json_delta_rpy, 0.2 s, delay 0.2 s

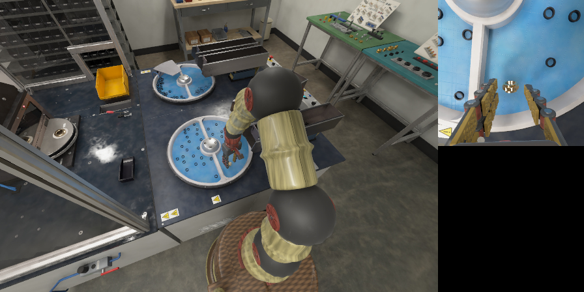R 494 -62 48, 0 -1 -100, 20 -98 1, 45. Base. Camera 46 166 902, 55 -19 -81, -33 -94 0

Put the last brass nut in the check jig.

{"arm": {"position": {"x": 0.0, "y": 0.5, "z": 0.5}}}
